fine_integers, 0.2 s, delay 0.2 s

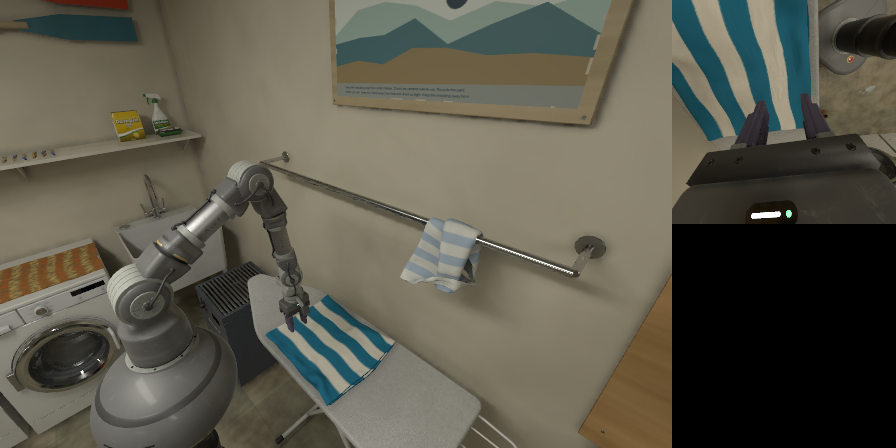R 293 -288 1021, 1 -1 -100, -71 71 -1, 46. Camera -493 -482 1831, 89 5 -46, 3 -100 -3
29339,-28848,102058,-12018,28986,-146,4595

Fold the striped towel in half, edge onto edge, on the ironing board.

31893,-28999,102092,-12047,29014,-89,4595
